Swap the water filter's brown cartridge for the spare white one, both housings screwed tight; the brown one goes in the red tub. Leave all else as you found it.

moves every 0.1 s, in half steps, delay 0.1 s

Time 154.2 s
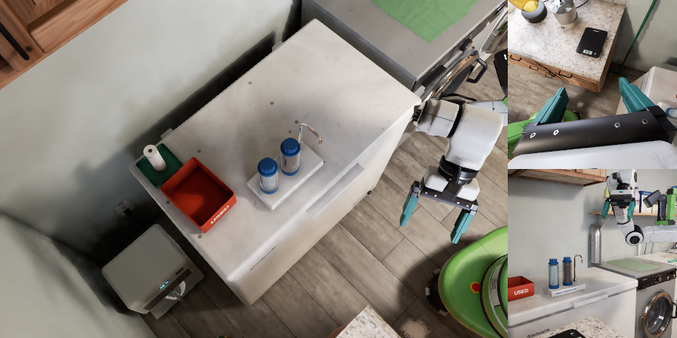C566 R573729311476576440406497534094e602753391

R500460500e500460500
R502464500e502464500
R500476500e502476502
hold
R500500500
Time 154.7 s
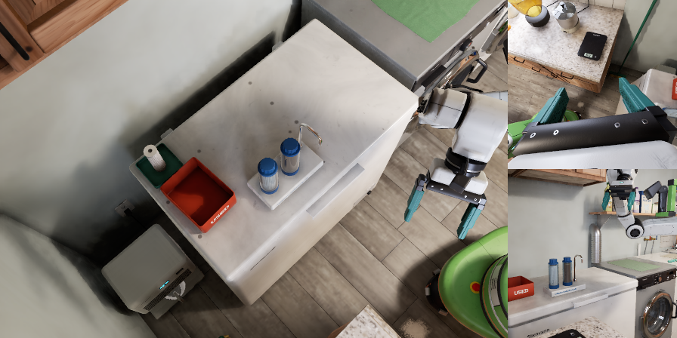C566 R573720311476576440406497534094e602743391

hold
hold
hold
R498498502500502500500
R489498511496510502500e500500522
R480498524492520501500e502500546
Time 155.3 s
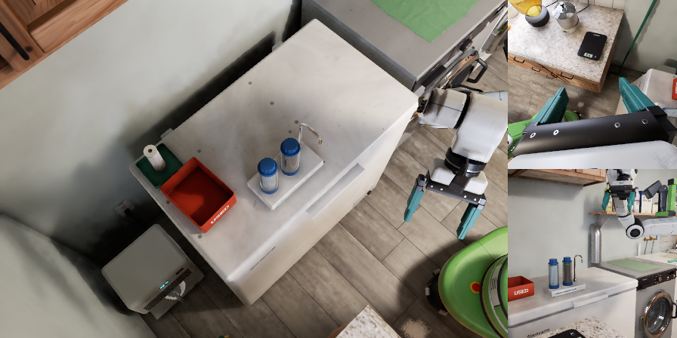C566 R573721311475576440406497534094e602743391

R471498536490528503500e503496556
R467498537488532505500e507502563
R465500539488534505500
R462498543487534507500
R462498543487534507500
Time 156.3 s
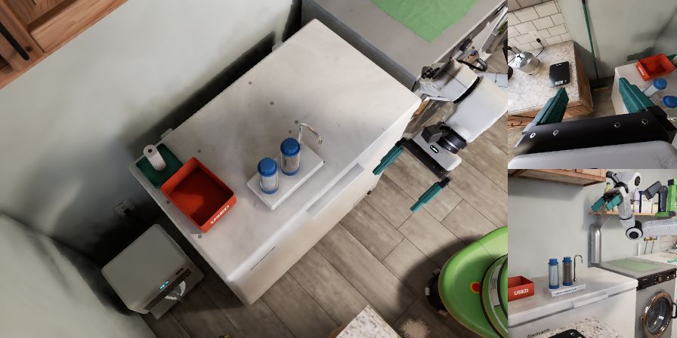C566 R555720331436559451440500580094e606747413

R489498515498512504500
hold
R500500500
hold
hold
R482516523500510498468
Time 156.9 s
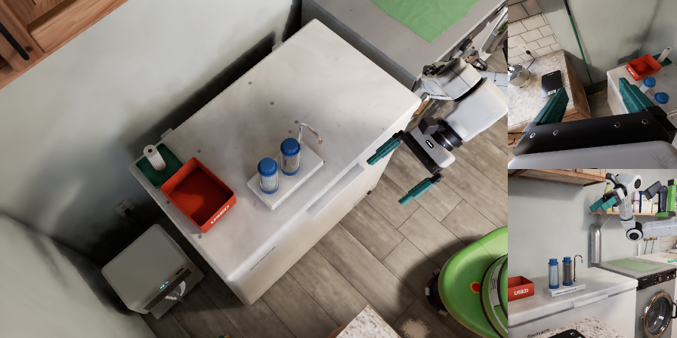C566 R552720335429556457448500585094e606749414

R462532545500520496500
R447544564502528494500
R440550573502530494500
R438554577502532494500e512524521
R437554579502534494500e511524515
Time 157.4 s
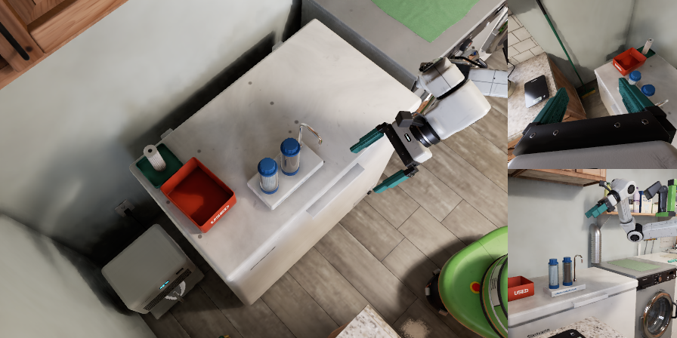C566 R542729347425559471464500593089e608752419

R438554575502534494500e510506523
R438554577500534494500e510492529
R439552579500534494500
R440552577500534494500e505490516
R440554575500532494500e503480516
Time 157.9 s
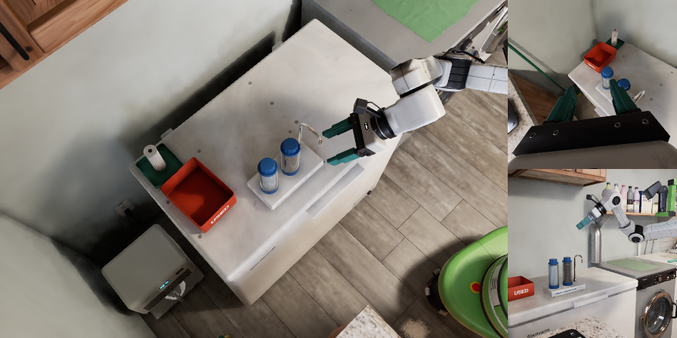C566 R525743368423564495494500600062e611754425

R440552577500532494500e501468516
R442552576498534494500e498472506
R444550572498532494500e494472498
R453542560498526496500e492468495
R466530545500520496500e494468496
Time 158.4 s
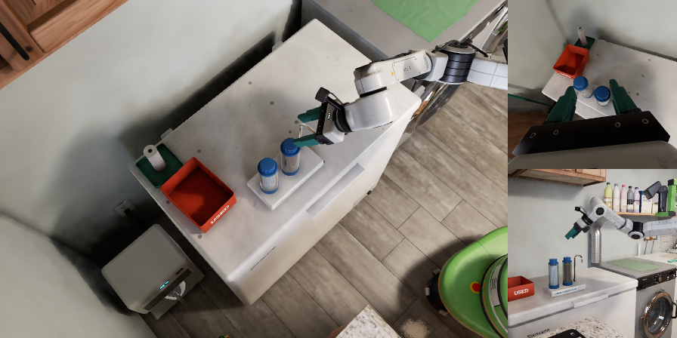C566 R509758388429568517524500597062e610747427

R482516525500512498500e496480496
Re498490498
hold
hold
hold
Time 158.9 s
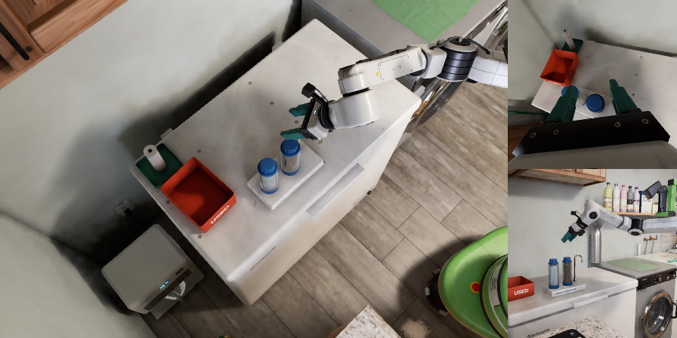C566 R504762394432570524534500594062e610742426

hold
hold
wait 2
R502498500
R504498502 B500500501
R505498506 B501501502
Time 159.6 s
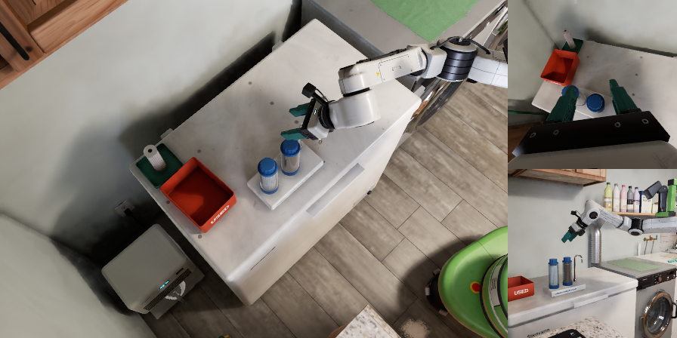C566 R504762394432570524533500594062e610742426

R505500510500502500500 B501501503
R507500513 B501501503
R511498513500502500500 B502501504
R511500519500502500500 B502502506
R512500519500502500500 B502502507
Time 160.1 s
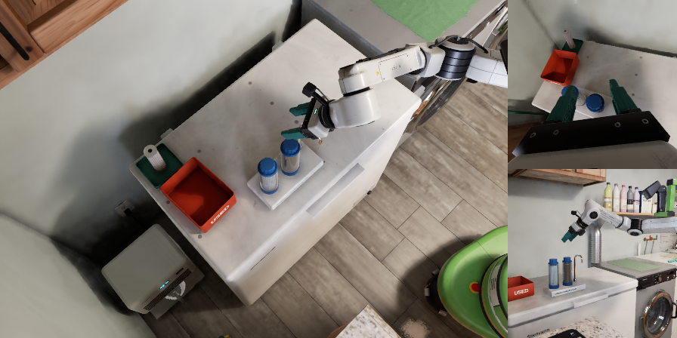C566 R504762394432570524533500594062e609743428

R516498521500504500500 B502502507
R520498528500504500500 B503502508
R520500528500504500500 B504503509
R521500532500504500500 B504503510
R521500532500504500500 B503503511
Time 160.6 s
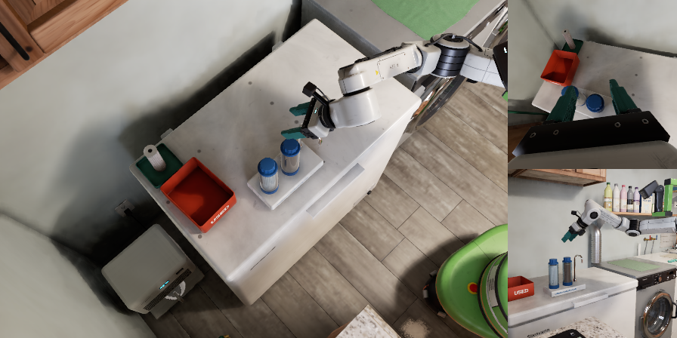C566 R504762394432569524533500594062e606744431

R525500536500506500500 B504504512
R527500538500506498500 B505504512
R527500542500506498500 B505504513
R530498545500506500500 B504504514
R530500545500506500500 B505504515
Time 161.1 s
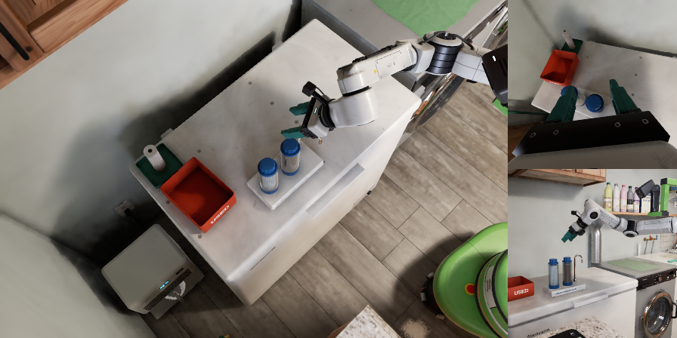C566 R504762394432570524533500594062e603746434

R534498547500508500500 B506505515
R534500551500508500500 B506505516
R536500551500508500500e529516538 B506505517
R538500555500508500500 B506506518
R537500557500508498500 B506506518
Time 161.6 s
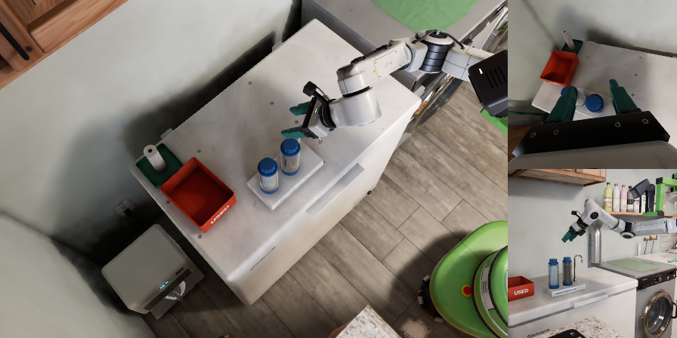C566 R505762395432569524534500594062e599748437

R539498557500508498500 B506506519
R543500562500508500500 B507506519
R543502562500508500500 B507506520
R545500564500510500500 B507506521
R545498562500510500500 B507506521
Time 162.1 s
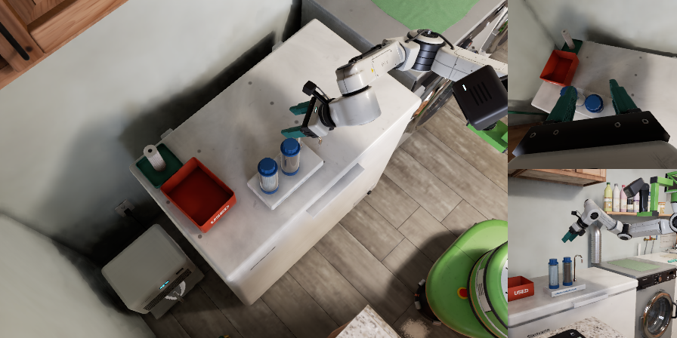C566 R505762395432569524534500594062e594751441

R545500568500510498500 B507507521
R547500568500510498500 B508507522
R549500568500510500500e549516542 B508507522
R550500570500510500500e551518542 B508507522
R550498570500510500500 B508507523
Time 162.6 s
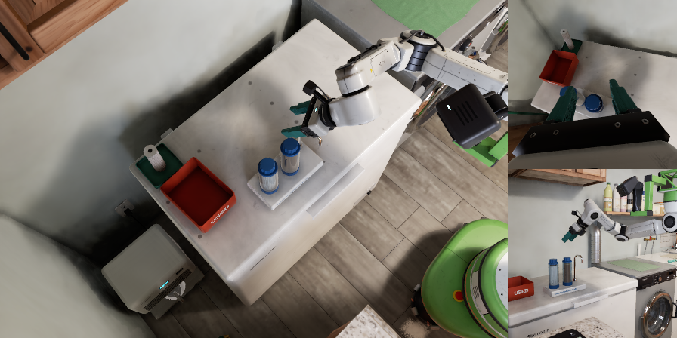C566 R505762396432570524534501594062e590754442

R550498572500510500500 B508507524
R550498572500510498500 B508507524
R550500572500510498500 B508507524
R552500574500512500500 B509507524
R554500575500512500500 B509508524
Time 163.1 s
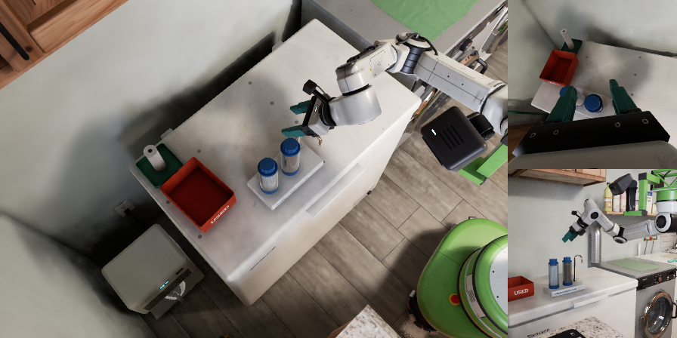C566 R505762396432570524534501594062e588757443

R552500574500510500500 B508508524
R552500574502510500500 B508507524
R554500577500512498500 B509507525
R554500575500512498500e566516531 B509508525
R552498574500510500500 B508508524
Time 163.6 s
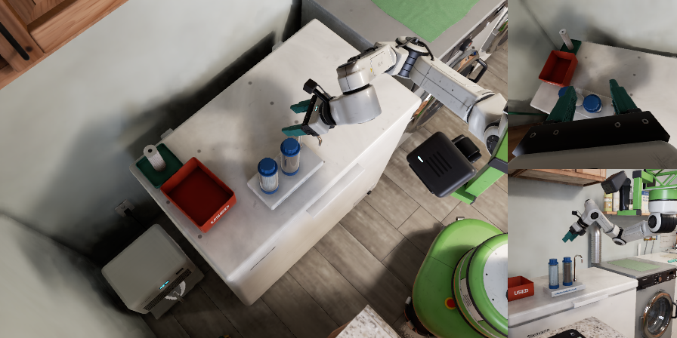C566 R505762396432570524534500594062e587760442

R554498575500510500500 B508507524
R554500577500512500500 B509507525
R552500574500512500500 B509508524
R552500572500510498500 B508508524
R552500572500510498500 B508507524
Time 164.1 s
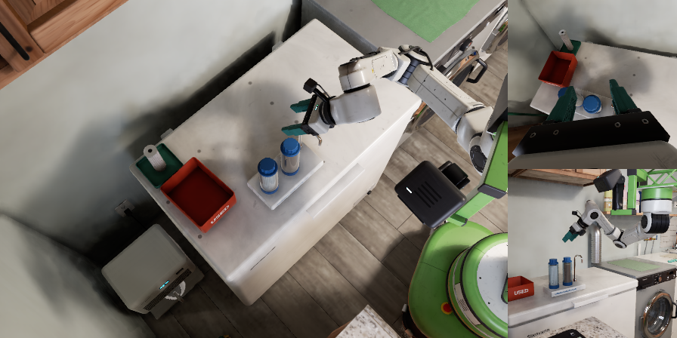C566 R505762397432569525535501594062e589764438

R552500572500510500500 B508507524
R552500572500510500500 B508508524
R550498570500510500500 B508507523
R548498570500510500500 B508507522
R550500570500510500500 B508507522
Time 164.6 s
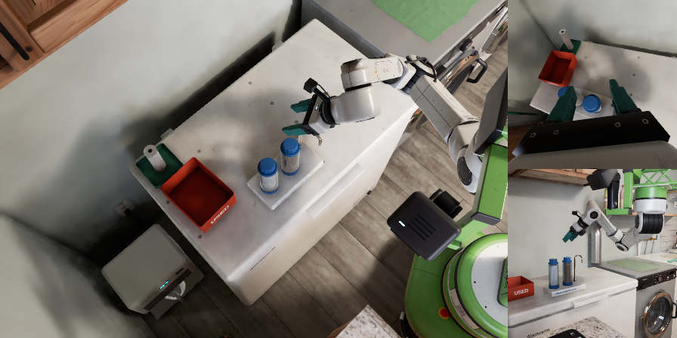C566 R505762397432569524534501594062e592768432

R549500566500510498500 B508507522
R549500568500510498500 B508507522
R545500564502510500500 B507506522
R545500562500510500500 B507506521
R545498562500510500500 B507506520
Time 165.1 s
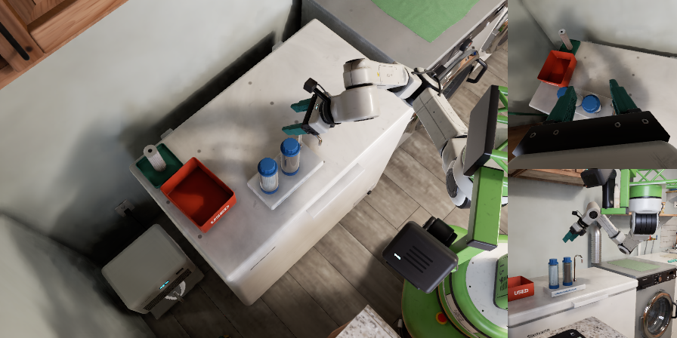C566 R505762397432569525535500594062e596772424

R541498562500508500500 B507506520
R543498560500508500500 B507506519
R540500555500508500500e549518492 B506506518
R538500553500508500500 B506506518
R538500553500508500500 B506505517
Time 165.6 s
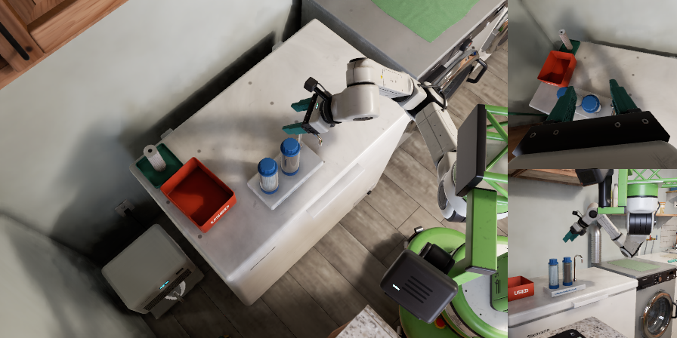C566 R505762398432569525535500594062e599775414

R536500551500508500500 B506505517
R536500549500508500500 B506505516
R532500545500506498500 B505505515
R532500545500506500500 B505504515
R531498541500506500500 B505504514
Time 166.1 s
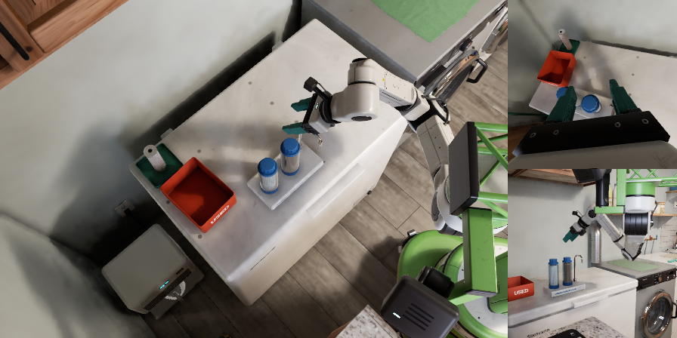C566 R505762398433570525535500594062e601778405

R527500540500506500500 B505504512
R527498536500506500500 B504504512
R525500536500506500500 B504504512
R523498532 B504503510
R520500530500504500500 B503503509
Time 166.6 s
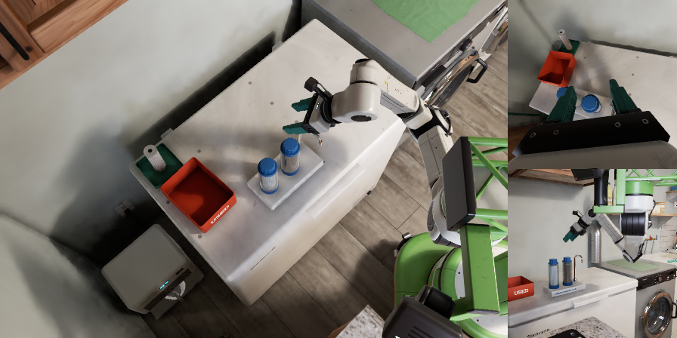C566 R506762398433570525535500594062e602780398

R520498528500504500500 B503502509
R516500521500504500500 B503502508
R514500521 B502502507
R513498517500502500500 B502502506
R511500517 B502502505
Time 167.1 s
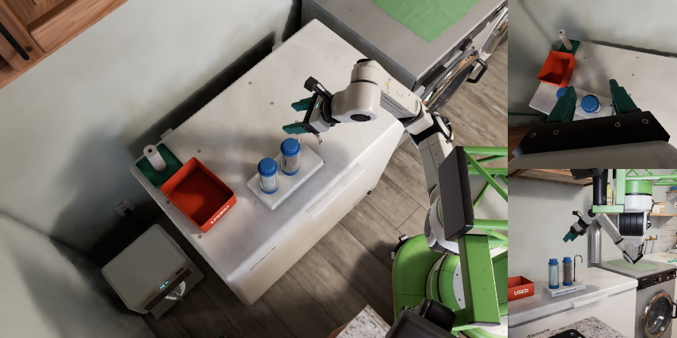C566 R506762398432569525535501594062e602781393

R509502513500502500500 B501501504
R509498509 B501501503
R505498506500502500500 B501501502
R502500504
hold
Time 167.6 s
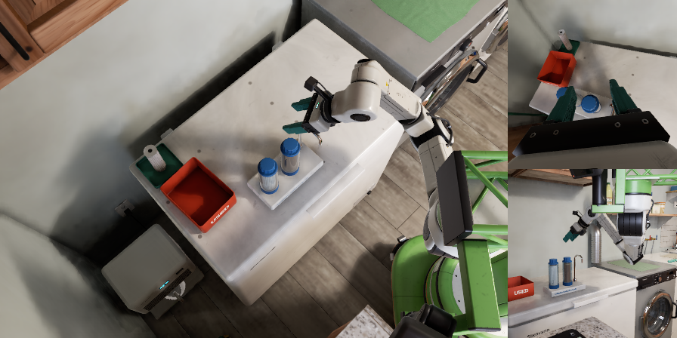C566 R506762398433570525535501594062e602781391

hold
hold
hold
R500506498497508492500
R500512496493516483500e490458525
R498516494490522477500e493428538
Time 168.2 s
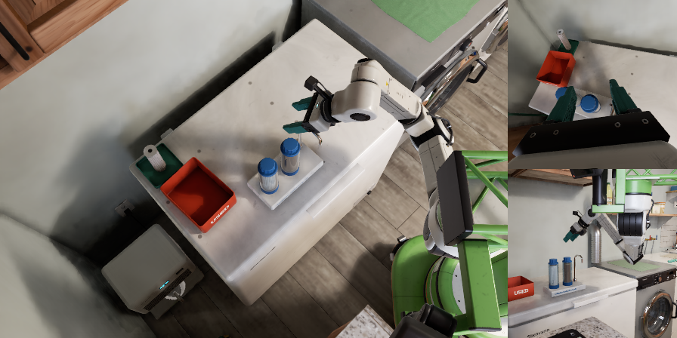C566 R506763398435571526537501593062e601780392

R499518492488524475500e491414539
R499520492486526475500e487408537
R501520492484526475500e485406533
R501520490482526474500e478412526
R501520488480524474500e476420520
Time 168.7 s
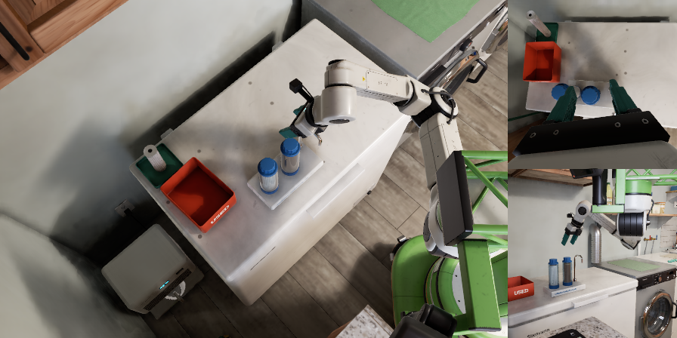C566 R506768397458586528557500582062e598758401

R501522488480524476500e477426514
R501522490480526478500e477432510
R499524490480526480500e475440506
R499526488478526480500e478444504
R501530488477526482500e476454502
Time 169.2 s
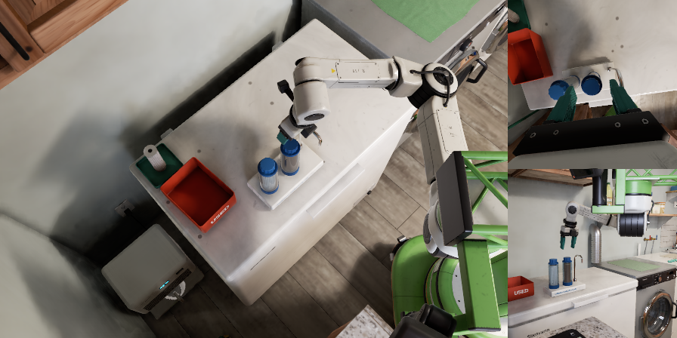C566 R506774394483597518575500566062e592739405

R501534490477526484500e476480502
R501532492479522486500e484504501
R502526494483522491500
R502516496490554495500
R500506500498592500500
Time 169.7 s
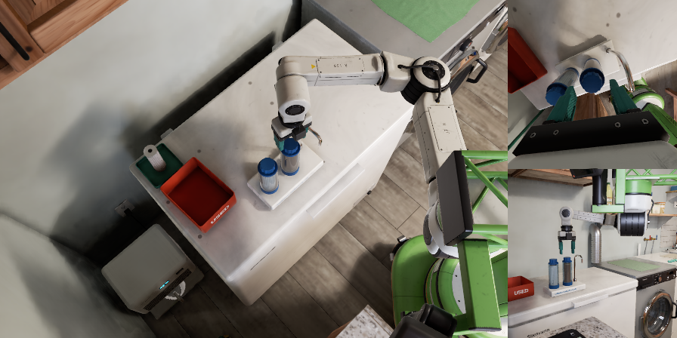C566 R506782391499600501588500548062e587735405

R500500500500610500500
R500498500500606500500
R500498500500566500500
R500500500500524500500
R500500500500504500500
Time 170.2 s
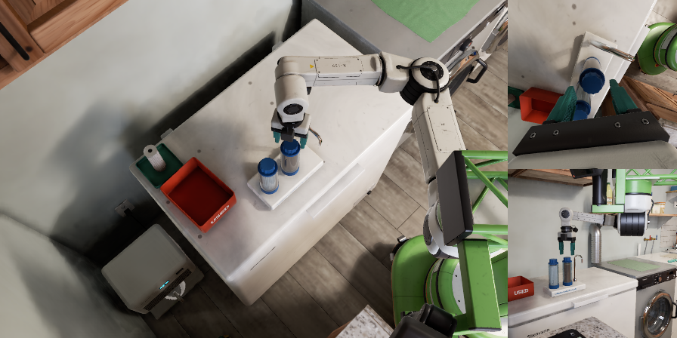C566 R506783391500600500595500470062e586735405

hold
hold
R502504500500508500500
R502512498500518500500
R500524498500524500500e504520500
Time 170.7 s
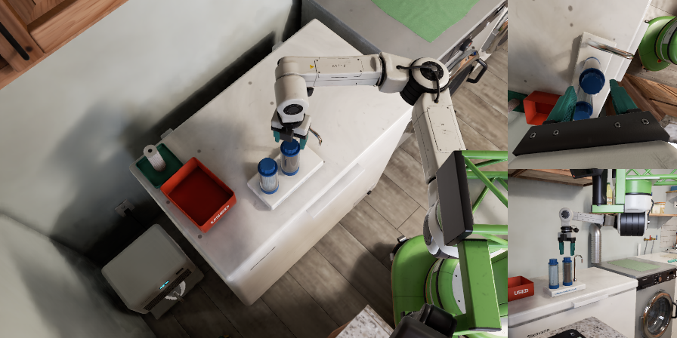C566 R506783391500600500594500466062e586735405

R500530500500526500500e502526498
R500530500500524500500
R500526500500518500500
R500520498500510500500
R500504500
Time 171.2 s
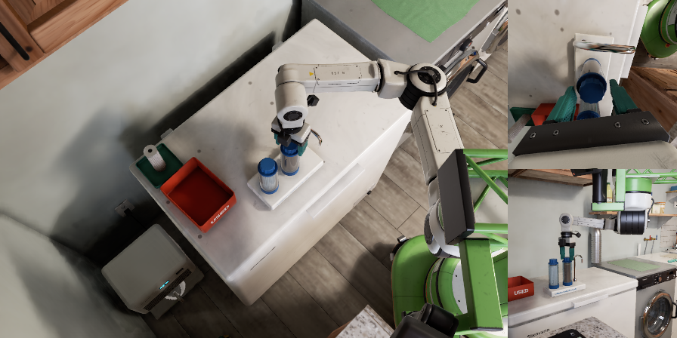C566 R506791391500600500584499446062e587740404

hold
R500498500500500500460
R500498500500500500460
R500498500500500500460
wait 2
R500500500500500500460
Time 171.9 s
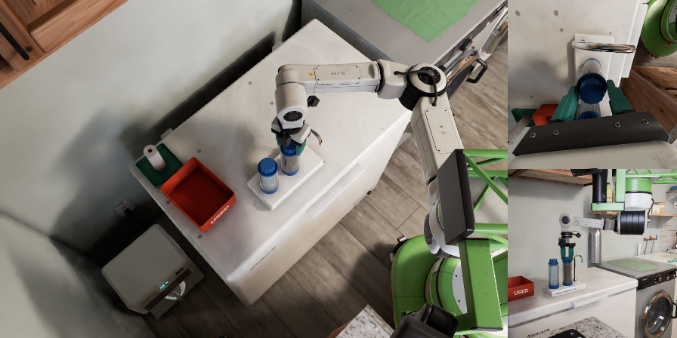C566 R506791391500600500584500445048e587741404

R502500500500500500460
R502500498500500500490
R502500498500500500490
R502500498500500500490
hold
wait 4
